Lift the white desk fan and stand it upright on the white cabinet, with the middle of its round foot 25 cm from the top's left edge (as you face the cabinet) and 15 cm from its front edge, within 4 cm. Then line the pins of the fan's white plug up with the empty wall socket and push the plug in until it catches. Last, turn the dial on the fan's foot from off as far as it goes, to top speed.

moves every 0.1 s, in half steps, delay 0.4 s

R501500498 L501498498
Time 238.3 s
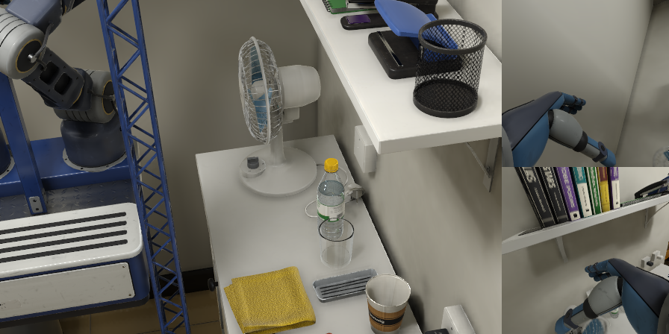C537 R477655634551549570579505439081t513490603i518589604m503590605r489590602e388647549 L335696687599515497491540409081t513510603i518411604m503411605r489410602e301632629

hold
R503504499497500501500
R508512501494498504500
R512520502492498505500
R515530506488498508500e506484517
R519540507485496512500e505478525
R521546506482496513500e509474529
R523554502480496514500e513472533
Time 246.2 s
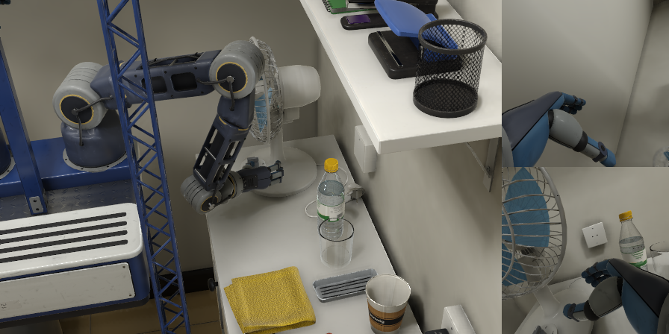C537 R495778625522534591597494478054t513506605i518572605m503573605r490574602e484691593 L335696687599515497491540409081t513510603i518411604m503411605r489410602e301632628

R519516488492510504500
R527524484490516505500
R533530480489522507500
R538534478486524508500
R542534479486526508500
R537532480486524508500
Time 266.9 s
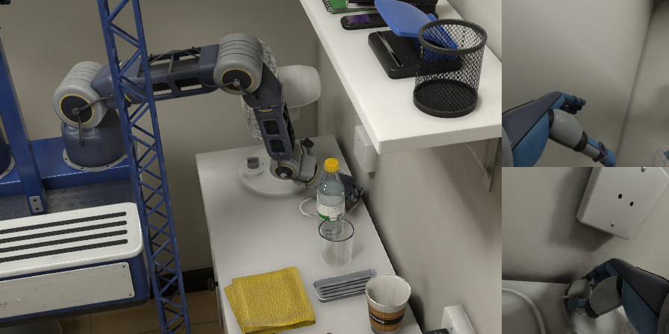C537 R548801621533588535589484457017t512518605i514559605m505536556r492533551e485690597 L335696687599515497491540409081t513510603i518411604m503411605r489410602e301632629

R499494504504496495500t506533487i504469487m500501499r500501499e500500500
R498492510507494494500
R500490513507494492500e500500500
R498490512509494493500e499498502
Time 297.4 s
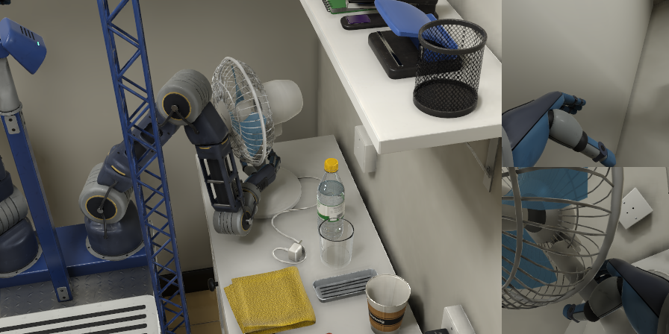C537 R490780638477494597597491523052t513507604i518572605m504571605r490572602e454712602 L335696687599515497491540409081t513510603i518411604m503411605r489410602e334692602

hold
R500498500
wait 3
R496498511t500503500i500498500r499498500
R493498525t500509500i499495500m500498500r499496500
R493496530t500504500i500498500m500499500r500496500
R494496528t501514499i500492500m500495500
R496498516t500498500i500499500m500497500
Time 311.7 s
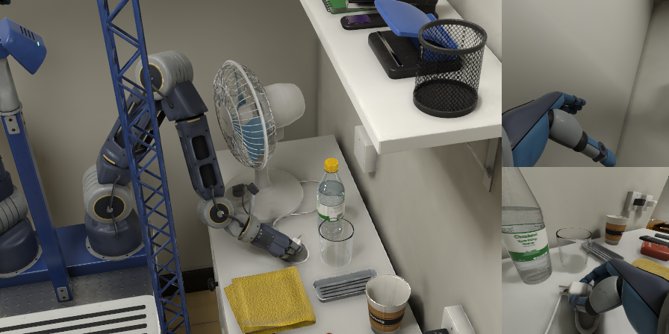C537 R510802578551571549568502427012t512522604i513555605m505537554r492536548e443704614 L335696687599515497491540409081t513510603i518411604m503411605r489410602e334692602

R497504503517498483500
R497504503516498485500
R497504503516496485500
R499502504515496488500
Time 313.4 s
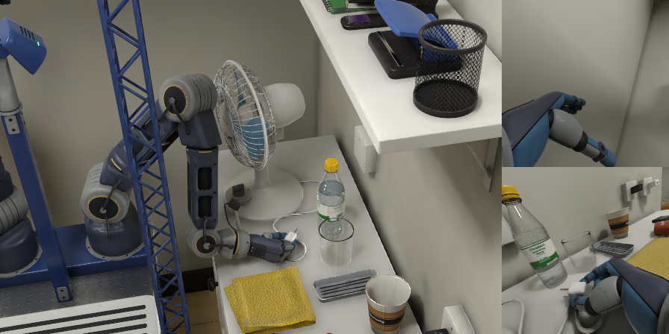C537 R508802583562540568573504431011t513523604i513554605m505537554r492536548e456713604 L335696687599515497491540409081t513510603i518411604m503411605r489410602e334692602

R500470500
R500482500
R501492498
hold
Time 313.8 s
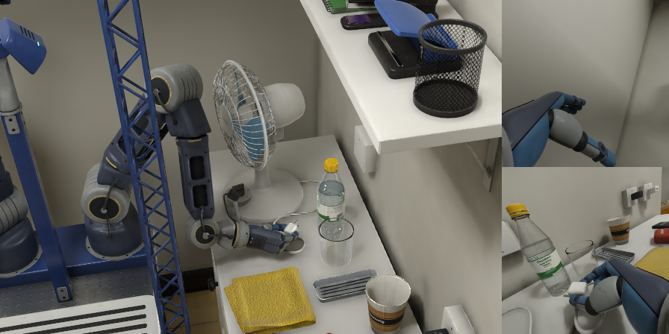C537 R508793583562540568573504431010t513523604i513554605m505537553r492536547e446706606 L335696687599515497491540409081t513510603i518411604m503411605r489410602e334692602

hold
R498518499499500502500t503526489i505475489
R500536500499500504500t502521493i504480493
R500542500498500506500t501517495i503483495
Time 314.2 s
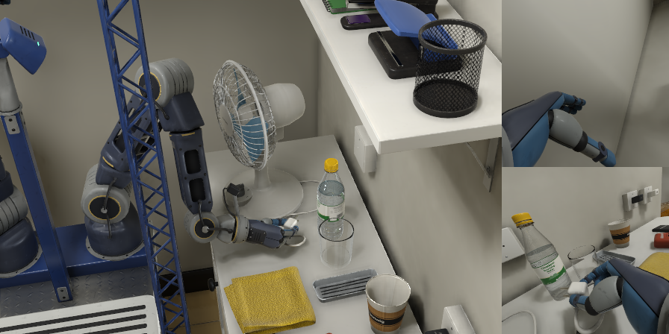C537 R508791583562540568573504431010t513523604i513554605m505537553r492537547e444704606 L335696687599515497491540409081t513510603i518411604m503411605r489410602e334692602

R501536498t501514496i502486496
R501526498499500502500t501511497i499487496
R501516498t502511497i500489496
R500510500t502510497i501490497
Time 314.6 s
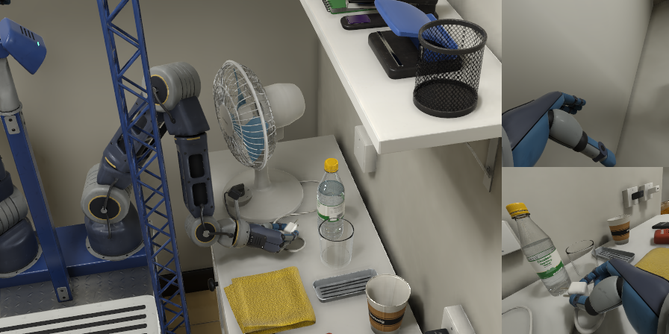C537 R508796583561542567573505431010t513524604i514555605m505537553r492537547e447707606 L335696687599515497491540409081t513510603i518411604m503411605r489410602e334692602

R498510499t502509498i502491498
Ri501492498
R501502498t500508498
hold
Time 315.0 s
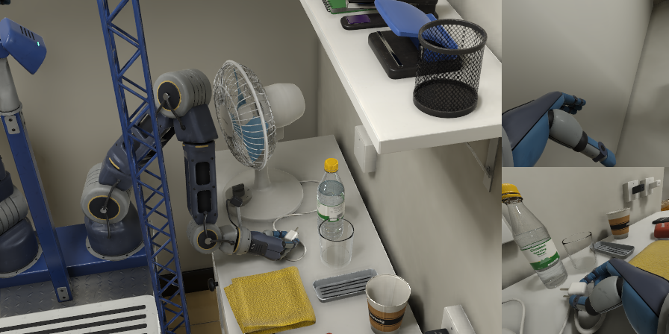C537 R508801583560543567573505431011t513523604i513555605m505537553r492537547e453711605 L335696687599515497491540409081t513510603i518411604m503411605r489410602e334692602

Ri501493498
Rt501511497i502490497m500500501r500499501
Rt502521493i503482493m500500502
R500498500t503530487i505473487m500500501
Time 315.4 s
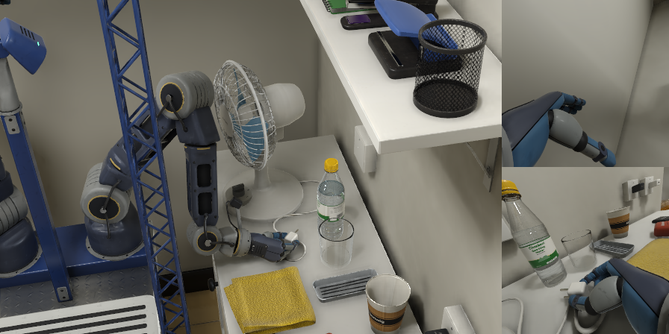C537 R508802583560543567573505431011t513522604i513555605m505537553r492537547e454712605 L335696687599515497491540409081t513510603i518411604m503411605r489410602e334692602

R500486500t503531487i505472487
R499470497m500500499r500500499
R499464497r500501499
R499466497
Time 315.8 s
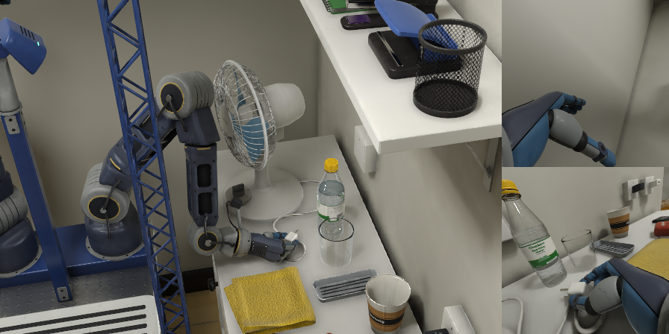C537 R508802583560544567573505431011t513523604i513554605m505537554r492536548e454712605 L335696687599515497491540409081t513510603i518411604m503411605r489410602e334692602

R501480498
R501492498
hold
hold
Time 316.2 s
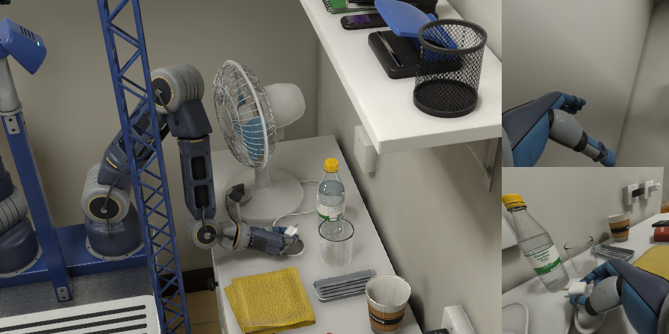C537 R508797583560544567573505431010t512524604i513554605m505537553r492536547e449708606 L335696687599515497491540409081t513510603i518411604m503411605r489410602e334692602

hold
R500498500
R500494500
R498492499e503492503 Le498490499
R499488497e506490502
R501486498e504486500 Le499484502
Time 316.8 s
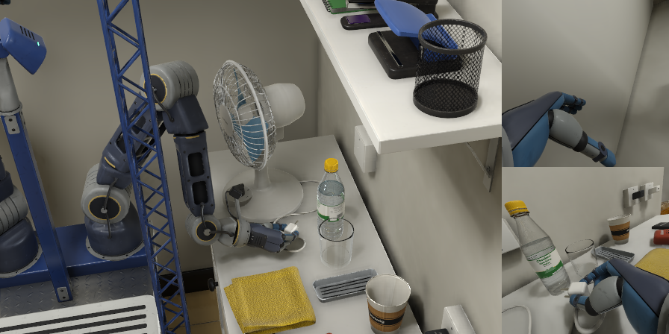C537 R508795583560544567573505431010t512524604i513554605m505537553r492536547e446706606 L335696687599515497491540409081t513510603i518411604m503411605r489410602e334692602

R501484498e501484498 Le499484504
R501480498e500480500 Le497480503
R500478500e500478500 L499500497e495478502
R498474499e500476500 Le495474502
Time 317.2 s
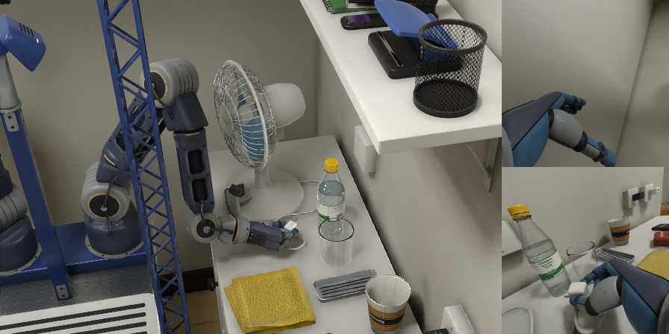C537 R508793583560544567573505431010t512524604i513554605m505537553r492536547e446704606 L335696687599515497491540409081t513510603i518411604m503411605r489410602e333690602

R499472497e502472501 L501500498e496472505
R501470498e502470501 Le494470504
R501468498e500468500 Le492468505
R499464497e500466500 Le491466507
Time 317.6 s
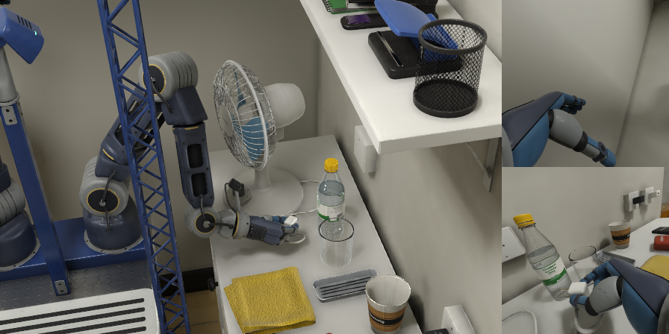C537 R508788583560544567573505431010t512524604i513554605m505537553r492536547e446699606 L335696687599514497491540409081t513510603i518411604m503411605r489410602e333685602

R499462497e500462500 Le490462509
R500462500e502462501 Le490462509
R500460500e500460500 Le488460510
R500458500e500458500 Le485460512
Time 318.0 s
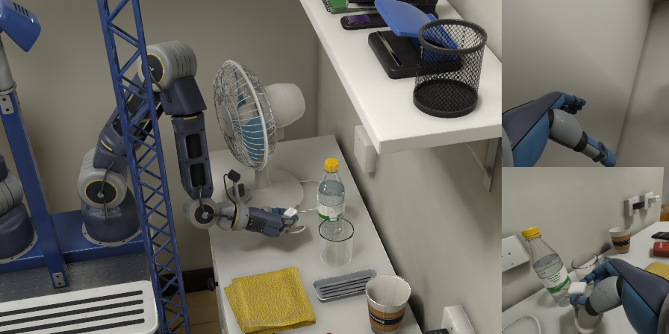C537 R508781583560544567573505431010t512524604i513554605m505537553r492536547e446692606 L335696687599514497491540409081t513510603i518411604m503411605r489410602e331678604

R499456497e500456500 Le484458513
R499456497e500456500 Le482460513
R501454498e497456501 L499500497e482460515
R501454498e496456500 Le482460515
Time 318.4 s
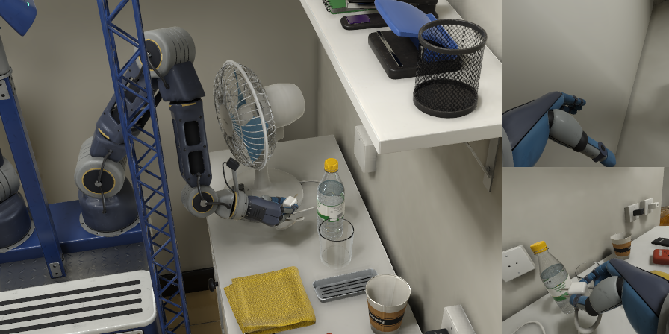C537 R508772583560543567573505431010t512524604i513554605m505537553r492536547e446683606 L335696687599514497491540409081t513510603i518411604m503411605r489410602e329670606

R501452498e494454500 Le481462516
R499452497e493454502 Le479462516
R499454497e495456502 Le479464518
R501456498e496458500 Le479464518
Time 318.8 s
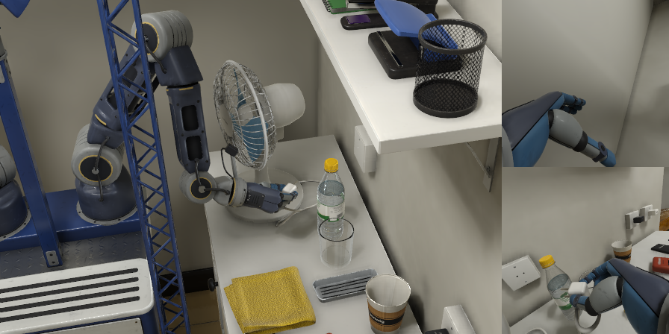C537 R508762583560544567573505431010t512524604i513554605m505537553r492536547e446674606 L335696687599514497491540409081t513510603i518411604m503411605r489410602e325661609

R501458498e498458499 Le479464518
R501458498e500460500 Le476466519
R498460499e500460500 Le475466521
R498460499e500458500 Le475466521
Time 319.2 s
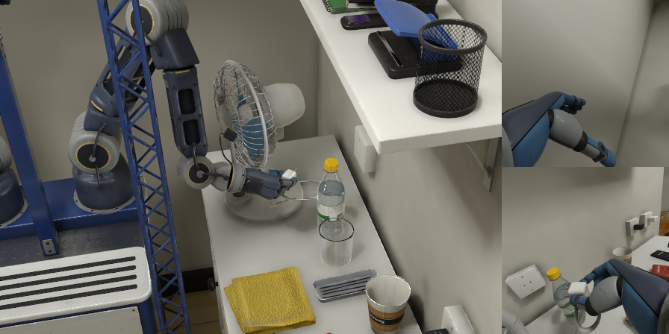C537 R508753583560544567573505431010t512524604i513554605m505537553r492536547e445664606 L335696687599514497491540409081t513510603i518411604m503411605r489410602e320653612

R501458498e502460501 Le475468523
R501458498e500458500 Le475468523
R501458498e500458500 Le472470524
R499458497e500458500 Le472470524
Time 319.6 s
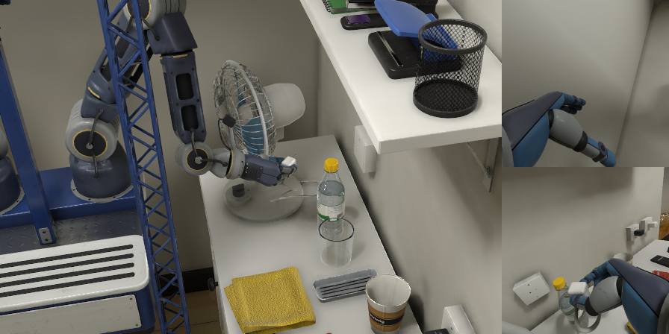C537 R508745583560544567573505431010t512524604i513554605m505537553r492536547e445658606 L335696687599514497491540409081t513510603i518411604m503411605r489410602e316648615

R499460497e502460501 Le472472524
R499462497e504462500 Le472474524
R501464498e506462500 Le471476526
R501466498e509464499 L501498498e471476526
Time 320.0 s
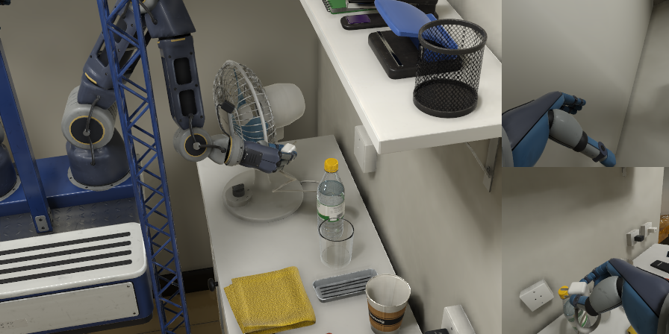C537 R508735583560544567573505431010t512524604i513554605m505537553r492536547e445646606 L335696687599514497491540409081t513510603i518411604m503411605r489410602e309639622

R501468498e507466498 Le474478524
R499470497e503470499 Le480482520
R499472497e500474500 Le483486517
R501476498e499476502 Le484488513
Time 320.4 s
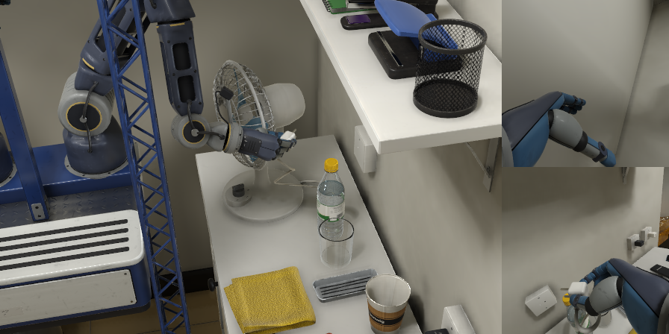C537 R508727583560543567573505431010t512524604i513554605m505537553r492536547e446638606 L335696687599514497491540409081t513510603i518411604m503411605r489410602e303634627

R501478498e499478502 Le487490512
R501482498e499482502 Le488492510
R499484497e498484499 Le491492507
R499486497e498486499 L499496497
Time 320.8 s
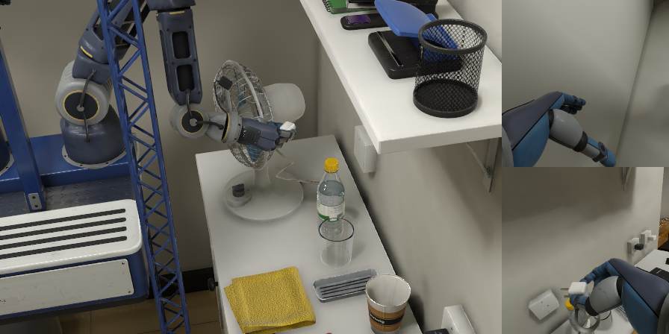C537 R508722583560544567573505431010t512524604i513554605m505537553r492536547e447634606 L335696687599514497491540409081t513510603i518411604m503411605r489410602e299631630

R501488498e500490500
hold
hold
R499498497
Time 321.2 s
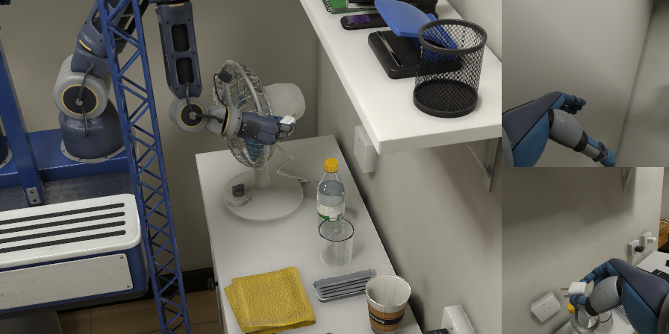C537 R508718583560544567573505431010t512524604i513554605m505537553r492536547e447629606 L335696687599515497491540409081t513510603i518411604m503411605r489410602e296629633

hold
hold
hold
R504496495498506506500
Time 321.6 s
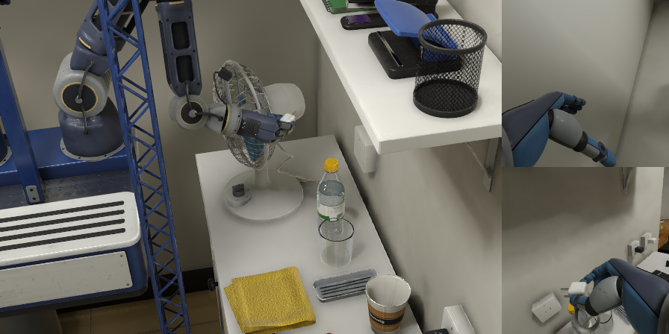C537 R508718583560543567573505431010t512524604i513554605m505537553r492536547e447629606 L335696687599515497491540409081t513510603i518411604m503411605r489410602e296629633

R511494493498514510500t505530487
R517492489497522514500 L501498498
R519490488497528520500
R522488487496530522500
R523488485496530522500
